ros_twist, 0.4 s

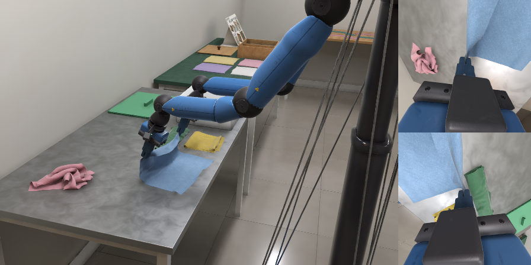R 607 -182 918, 35 3 -94, 92 -17 34, 2. L 651 85 917, 35 -8 -93, -92 15 -36, 2. Base. Camera 62 1422 1612, 26 -89 -38, -96 -29 4

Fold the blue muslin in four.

right_twist: {linear: {x: -0.085, y: 0.017, z: -0.033}, angular: {x: -0.01, y: 0.17, z: 0.00}}
right_gripper: {position: 0.006}
left_twist: {linear: {x: -0.084, y: 0.022, z: -0.034}, angular: {x: 0.03, y: 0.17, z: 0.00}}
left_gripper: {position: 0.006}
cmd_vel: {linear: {x: 0.000, y: 0.000}, angular: {z: 0.000}}
